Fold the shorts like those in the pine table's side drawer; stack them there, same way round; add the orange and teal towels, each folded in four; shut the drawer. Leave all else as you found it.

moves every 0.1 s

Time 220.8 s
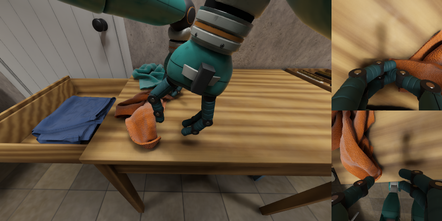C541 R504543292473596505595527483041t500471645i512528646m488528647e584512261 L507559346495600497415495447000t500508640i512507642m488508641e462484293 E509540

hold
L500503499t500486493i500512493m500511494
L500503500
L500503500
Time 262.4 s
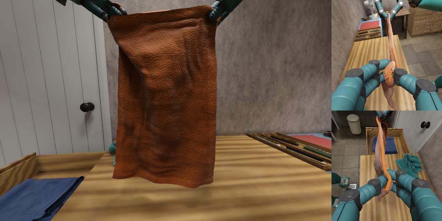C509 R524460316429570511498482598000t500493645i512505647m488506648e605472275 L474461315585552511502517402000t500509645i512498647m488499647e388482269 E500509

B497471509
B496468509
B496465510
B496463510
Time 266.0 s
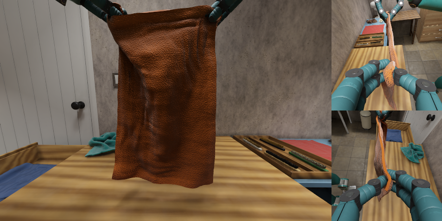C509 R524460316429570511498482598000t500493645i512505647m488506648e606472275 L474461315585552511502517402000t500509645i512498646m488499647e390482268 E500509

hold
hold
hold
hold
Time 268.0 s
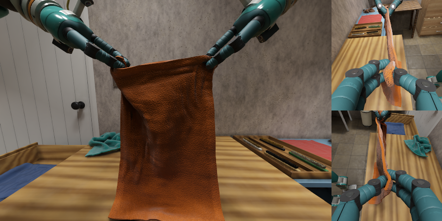C509 R524484318429570510499485599000t500493645i512505647m488506648e611487271 L474486316582556510502516401000t500509645i512498646m488499647e386495263 E500509

R500516518503500500500 L499516518502500501500
R500515518502500500500 L499516518503500501500
R501515517502500500500 L500515518503500500500
R501516517503500500500 L500516518502500500500
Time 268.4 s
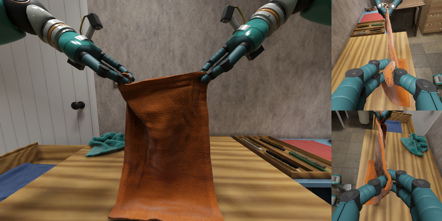C509 R524491325429569512498481598000t500493645i512505647m488506648e609490272 L474493324582556512501519402000t500509645i512498646m488499647e389498264 E500509

R501515518503500500500 L499516518503500500500
R501515518503500500500 L499516518503500500500
R500516518 L499516518503500501500
R500516518502500500500 L500515518503500501500
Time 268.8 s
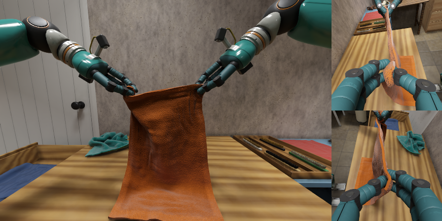C509 R523498333429569514498478597000t500493645i512505647m488506648e606494273 L473500332582556514501523403000t500509645i512498646m488499647e392501266 E500509

R501515518503500500500 L500515518503500500500
R501515518504500500500 L500516518503499501500
R500516517504500500500 L499516518503499501500
R501516517503500500500 L499515518504500501500
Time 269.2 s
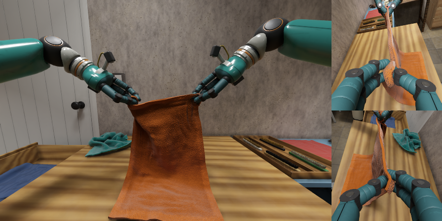C509 R523504341429568518498473596000t500493645i512505647m488506648e604497274 L473507340581556517502527404000t500509645i512498646m488499647e396504268 E500509

R501516518503500500500 L500516518504500501500
R501515518504501500500 L500516519504499502500
R501515518504501500500 L499515518504499502500
R500515517504500500500 L499515518504500501500
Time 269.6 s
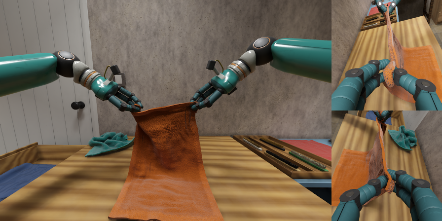C509 R523511349429567522499468595000t500493645i512504647m488506648e600499275 L473514348580556520501532405000t500509645i512498646m488499647e400505270 E500509

R500515518504500500500 L499516518504500501500
R501516518503500500500 L499516518503499501500
R501515518503500500500 L500515518503499501500
R501515517504500500500 L500516518504499502500
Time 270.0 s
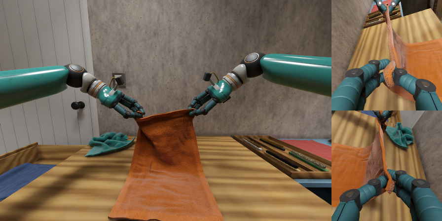C509 R523518356429566525498463593000t500493645i512504647m488506648e596502277 L473521355579556523502537407000t500509645i512498646m488499647e405506272 E500509

R501515517504500500500 L500515518504500502500
R500513514503500500500 L499512515503500501500
R500508510 L499509510502499501500
R501503505 L499504505
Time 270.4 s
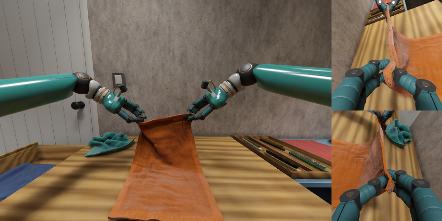C509 R523523362429565527498460592000t500493645i512504647m488506648e592503278 L473526361578557526501540408000t500509645i512498646m488499647e409506275 E500509

R501500501501500500500 L499501502501500500500
R501500500
hold
hold
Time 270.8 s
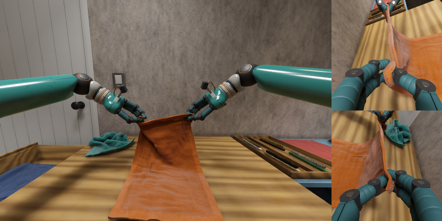C509 R523523362429565527498459591000t500493645i512504647m488506648e592503278 L473526361578556526501541409000t500509645i512498646m488499647e410506275 E500509

E500502
E500518
E500547
E500576
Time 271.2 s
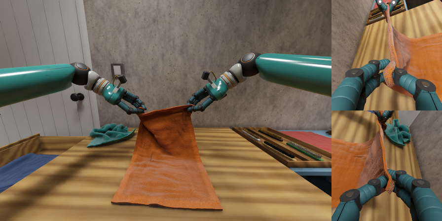C515 R523521362429565528498459591000t500493645i512504647m488506648e592501278 L473524361578556526501541409000t500509645i512498646m488499647e410504275 E500515

E500590
E500582
E500555
hold
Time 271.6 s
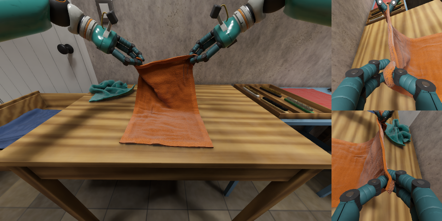C534 R524514363429565528499459591000t500493645i512504647m488506648e592494278 L474517362579556526501541409000t500509645i512498646m488499647e410497276 E500533

hold
hold
hold
hold
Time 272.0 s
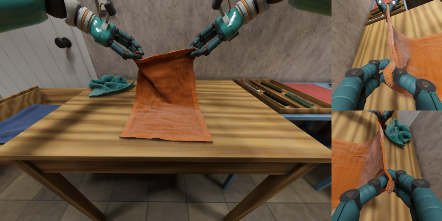C535 R524513363429565528499459591000t500493645i512504647m488506648e592493278 L474516363579556526501541409000t500509645i512498646m488499647e410497276 E500534

hold
R501501495 L500502495
R501504490 L500504490
R500508485 L499507485
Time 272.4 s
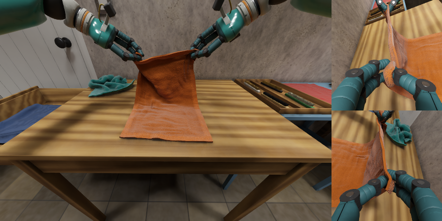C535 R524515360429565528499459591000t500493645i512504647m488506648e594495277 L474517360579556526501541409000t500509645i512498646m488499647e408498275 E500534

R500510481 L499510482
R500511479 L499512480
R501511479 L500511480e484511485
R500512480e515508486 L500511480
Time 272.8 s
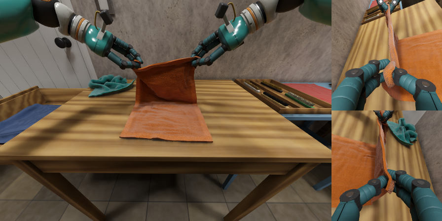C535 R524519351429565528499459591000t500493645i512504647m488506648e599500272 L474522352579556526501541409000t500509645i512498646m488499647e402503269 E500534

R500512481 L500512480
R500513481 L500513481
R500515482500500500500 L499514482
R500516483501500500500 L500515482501500500500
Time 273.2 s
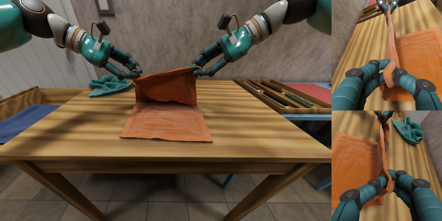C535 R524525344429565529499459591000t500493645i512504646m488506648e605504266 L474528344579556526501541409000t500509645i512498646m488499647e398508263 E500534

R500516483 L500515483
R501517483501500500500 L499515483501500500500
R501517484 L499515484501501500500
R500517483501500500500 L500516484502501500500
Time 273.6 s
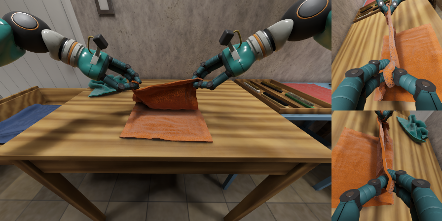C535 R524533337429564530499457591000t500493645i512504646m488506648e608509260 L474534337579556527501543410000t500509645i512498646m488499647e394513256 E500534

R500517484 L500516484
R500517484501499500500 L500516483501500500500
R500517484 L500516483501500500500
R500517484501500500500 L500516484
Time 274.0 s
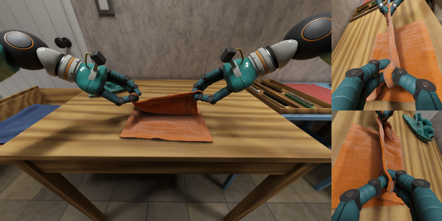C535 R524540330429564530499456590000t500493645i512504646m488506648e611513254 L474541329579555528501544410000t500509645i512498646m488499647e392518250 E500534

R500517484502500500500 L499516484501500501500
R501517484 L500516484
R501517484501500501500 L500516484501500500500
R500517484 L499516484502500500500
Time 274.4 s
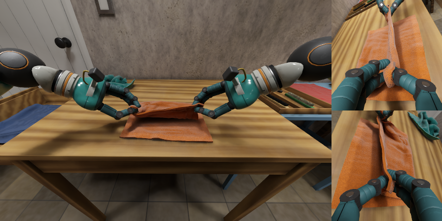C535 R524548323429563532500454589000t500493645i512504646m488506648e613517247 L474548322578555529501546411000t500509645i512498646m488499647e390521243 E500534

R500516484501500500500 L499515484
R500513487 L500512487501500500500
R500510491 L500509491
R500505495 L500505495
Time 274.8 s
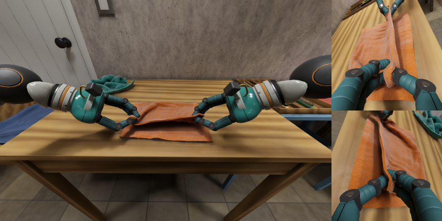C535 R524553318429563532499454589000t500493645i512504646m488506648e614520242 L474553317578555530501547412000t500509645i512498646m488499647e389524237 E500534

R500502498
hold
hold
R500502497 L499502498
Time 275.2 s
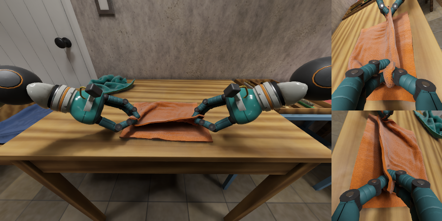C535 R524553317429563532499454589000t500493645i512504646m488506648e614520241 L474553317578555530501547412000t500509645i512498646m488499647e389524237 E500534

R501504494 L499505496499500501500
R501505491499500500500 L499506495
R502505491 L500505495499499501500
R502505492499500500500 L500506495499499501500
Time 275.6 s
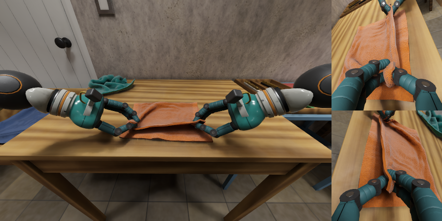C535 R525555314429563532499454589000t500493645i512504646m488506648e615521239 L474556315578556529501545411000t500509645i512498646m488499647e389525236 E500534

R501505492499500500500 L499506495499500502500
R501505491 L499506495499500502500
R501505492499500500500 L499505496
R501502495 L499504497
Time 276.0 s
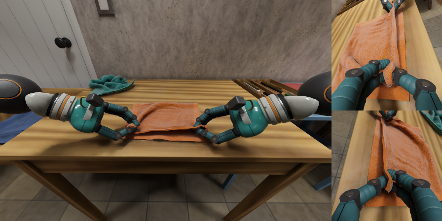C535 R525558311429563531499456590000t500493645i512504646m488506648e616521236 L474558313577557529501544410000t500509645i512498646m488499647e388525235 E500534

R501500498499500500500
hold
hold
L500500500
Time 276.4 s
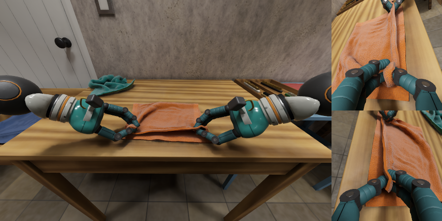C535 R525558310429564531499456590000t500493645i512504646m488506648e616521236 L474558313577557529501544410000t500509645i512498646m488499647e388525234 E500534

hold
hold
hold
L499500500500500500500t500475485
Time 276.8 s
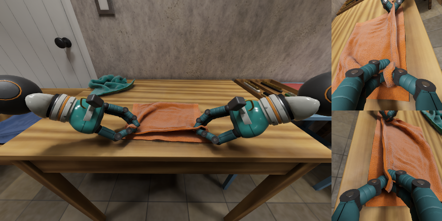C535 R525557310429564531499456590000t500493645i512504646m488506648e616521236 L474558313577557529501544410000t500509645i512498646m488499647e388525234 E500534

Rt500520488i500486492m500483490 Lt500481489i500514492m500514491
Rt500501496i500503497m500500496 L499501500t500498497i500496498m500496498
Rt500485500i500517500m500515499 Lt500513500i500481500m500482500
Rt500481501i500519501m500518500 Lt500517501i500479500m500479500
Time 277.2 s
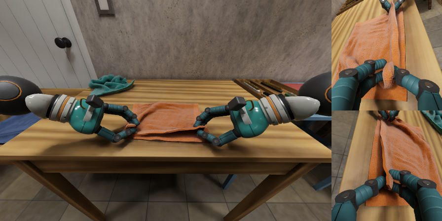C535 R525557310429564531499456590010t500486644i512514646m488513646e616521236 L474558313577557529501544410009t500515644i512488646m488490646e388525234 E500534

Rt500482502i500517501m500518501 Lt500517502i500481501m500479500
Rt500492500i500508500m500508500 L500499500499500500500t500508501i500491501m500485500
Rt500498500i500502500 Lt500502500i500497500m500495500
Rt500501500 Lm500501501
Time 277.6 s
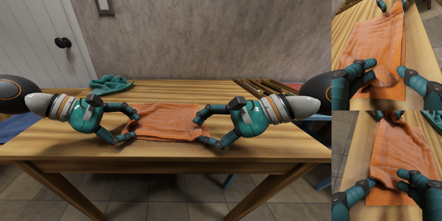C535 R525557310429564531499456590033t500474645i512525647m488524647e616521236 L474558313576558528501544410034t500526645i512475647m488474646e388525234 E500534

Ri500499500 Lt500498499i500502499m500501500
Lt500495499i500504500m500503500
Lt500492498i500506499m500505499
hold
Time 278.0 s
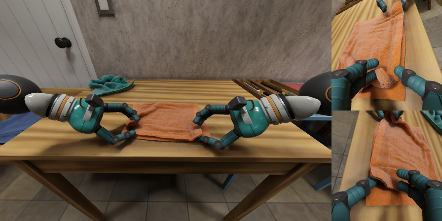C535 R525557310429564531499456590032t500475645i512524647m488524647e616521236 L474558313576558529501544410024t500520644i512480646m488478646e388525234 E500534

hold
Lt500500501m500501500
R500499500 Lt500507502i500495501m500497501
R501499500 L499500500
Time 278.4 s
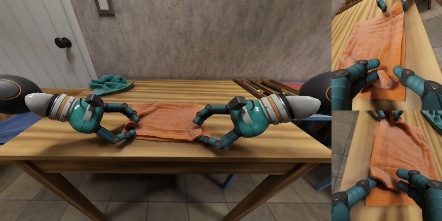C535 R525557310429564531499456590032t500475645i512524647m488524647e616521236 L474558313577558529501544410026t500521645i512479646m488478646e388525234 E500534

hold
R502501499 L498500499
R505500499 L495500498
R509499498 L491499498
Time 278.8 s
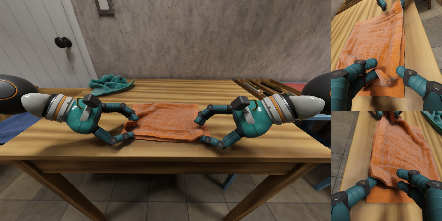C535 R527557310429564531500456590032t500475645i512524647m488524647e617521235 L472558313576558529501544410031t500524645i512477646m488476647e387525234 E500534

R511499498 L488499498
R512500498 L488499498
R512500499 L488500498
R512499498 L488500498
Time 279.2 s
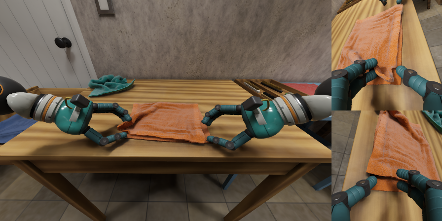C535 R532557309429564531500456590032t500475645i512524647m488524647e620519233 L467558312577558529501544410031t500524645i512477646m488476647e385523231 E500534

R512499498 L487500498
R512499498 L487499498
R512500499 L488499498
R512500499 L488500498
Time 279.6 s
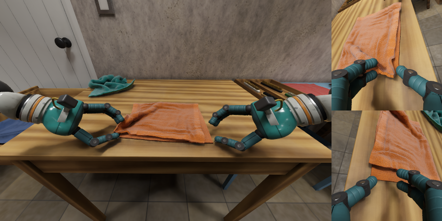C535 R537557309429563531500456590032t500475645i512524647m488524647e623517230 L462557311577558529501544410031t500524645i512477646m488476647e382522229 E500534

R512500498 L487500498
R511499498 L488498498
R509490499498501498500 L490491497499499503500
R507481501497502494500 L493481497497497506500
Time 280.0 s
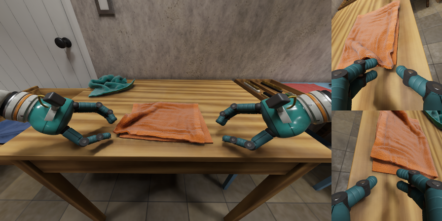C535 R542554308431566530500458591032t500475645i512524647m488524647e625514229 L457554310574560529501543410031t500524645i512477646m488476647e380519227 E500534

R505475502496503493500 L494473498496497507500
R505474502495503493500 L495473498495497507500
R505474502495503493500 L495473499495497507500
R505474502495503493500 L495474498495497507500
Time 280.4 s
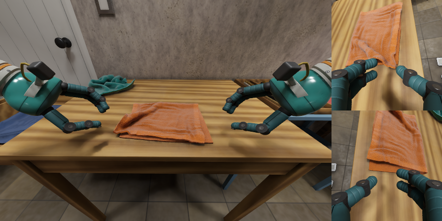C535 R544543309440575529500464593032t500475645i512524647m488524647e628506235 L455543309566570527501536407031t500524645i512477646m488476647e375510231 E500534

R504483501497502495500 L496483498497498505500
R501493500 L498493499499499502500
L500499500
hold
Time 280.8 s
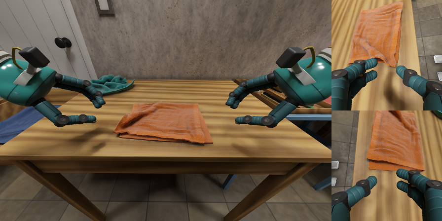C535 R545540309442577528500466594032t500475645i512524647m488524647e629502237 L454540308564572527501534406031t500524645i512477646m488476647e373506233 E500534

hold
hold
L501504499505504504500
L502508497509508508500
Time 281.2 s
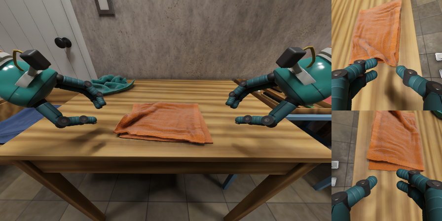C535 R545540309442577528500466594032t500475645i512524647m488524647e629502237 L454541308562573528496539408031t500524645i512477646m488476647e373506233 E500534

L502509497511509510500
L502509497512509510500
L502509497512509510500
L502510496511509510500
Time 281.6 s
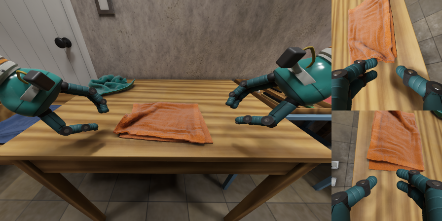C535 R545540309442577528500466594032t500475645i512524647m488524647e629502237 L455545307555577533477551417031t500524645i512477646m488476647e373506233 E500534

L501510497511509510500
L502510497511510510500
L502509497512510510500
L502509496512509510500
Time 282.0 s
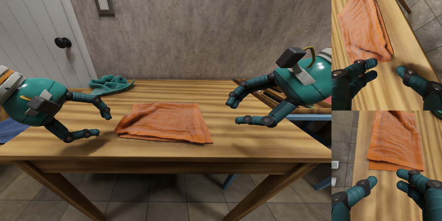C535 R545540309442577528500466594032t500475645i512524647m488524647e629502237 L455549306548579539458560432031t500524645i512477646m488476647e373507232 E500534

L501510496511509510500
L502510497510508509500
L504511500507505506500
L506512504
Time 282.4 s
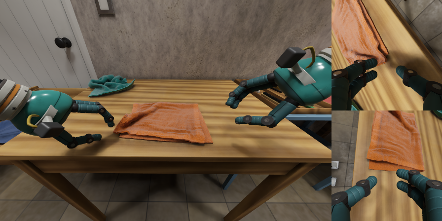C535 R545540309442577528500466594032t500475645i512524647m488524647e629502237 L457554305543579544445562444031t500524645i512477646m488476647e374509231 E500534

L506513505
L506512506
L507508506
L507503507
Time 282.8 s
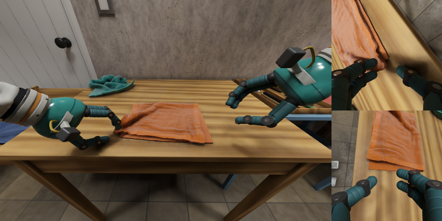C535 R545540309442577528500466594032t500475645i512524647m488524647e629502237 L460558308543579544445562444031t500524645i512477646m488476647e377513233 E500534

L507500508
L507500508
L508500507
L508500507
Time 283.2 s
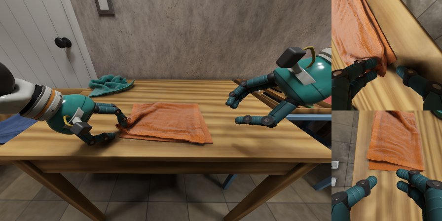C535 R545540309442577528500466594032t500475645i512524647m488524647e629502237 L463558311543579544445562444031t500524645i512477646m488476647e380514237 E500534

L507501508
L507500507
L504500504
hold
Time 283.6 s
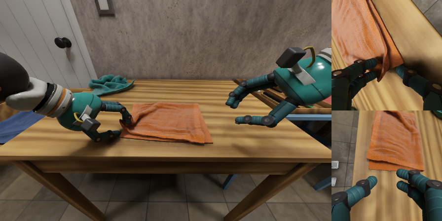C535 R545540309442577528500466594032t500475645i512524647m488524647e628502237 L465558313543579544445562444031t500524645i512477646m488476647e383516240 E500534

L500500500
hold
Lt500496500i500503500m500504500
L501499501i500504500m500505500
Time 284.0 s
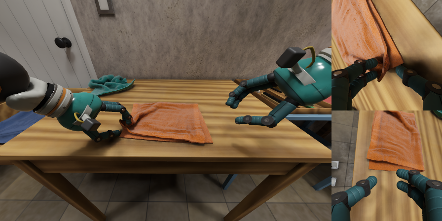C535 R545540309442577528500466594032t500475645i512524647m488524647e629502237 L465558313543579544445562444028t500523645i512478646m488478647e383516240 E500534

L501498501t500496500i500504500m500505500
L500497501t500496500i500504500m500505500
L500497500t500496500i500504500m500505500
Lt500496500i500504500m500505500
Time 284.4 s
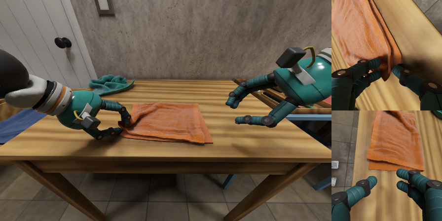C535 R545540309442577528500466594032t500475645i512524647m488524647e629502237 L465557314543579544445562444017t500518645i512483646m488484647e383515240 E500534

Lt500496500i500504500m500505500
Lt500496500i500504500m500505500
Lt500496500i500504500m500505500
Lt500496500i500504500m500505500
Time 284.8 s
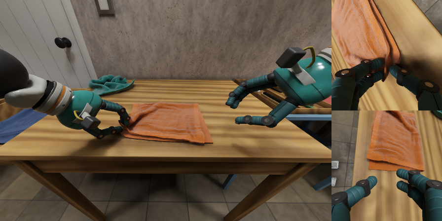C535 R545540309442577528500466594032t500475645i512524647m488524647e629502237 L465557314543579544445562444008t500513645i512487646m488490647e383515240 E500534

Lt500496500i500504500m500505500
Lt500496500i500504500m500505500
Lt500496500i500504500m500506500
Lt500496500i500505500m500506499
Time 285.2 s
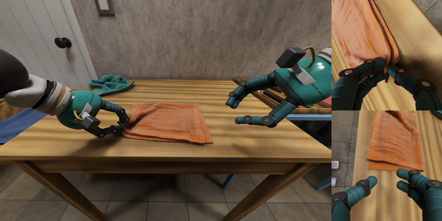C535 R545540309442577528500466594032t500475645i512524647m488524647e629502237 L465557314543579544445562444000t500510646i512491647m488494648e383515240 E500534

Lt500495500i500505500m500506499
Lt500498500i500506500
Lt500499499i500507499
Li500508499
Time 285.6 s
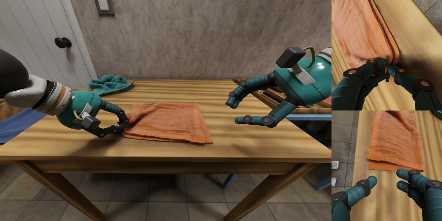C535 R545540309442577528500466594032t500475645i512524647m488524647e629502237 L465557314543579544445562444000t500511647i512494648m488495648e383515240 E500534

Lt500486494i500509495m500511495
Lt500476488i500516491m500518491
Lt500469482i500521487m500524486
L501498499
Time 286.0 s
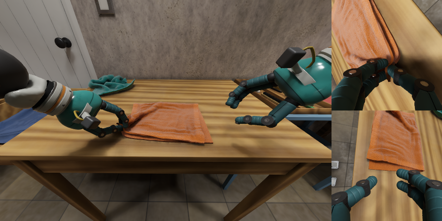C535 R545540309442577528500466594032t500475645i512524647m488524647e629502237 L465557314543579544445562444000t500509646i512494647m488497647e383515240 E500534

L503496496
L503494495m500522487
L503494495
L503495495
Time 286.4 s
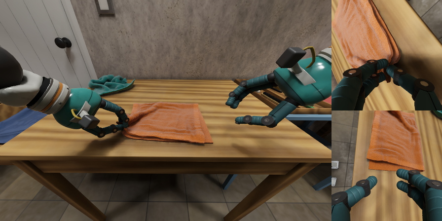C535 R545540309442577528500466594032t500475645i512524647m488524647e629502237 L466555312543579544445562444000t500508646i512494647m488497647e383515240 E500534

L503495495
L503497495
L503500496
L504502495
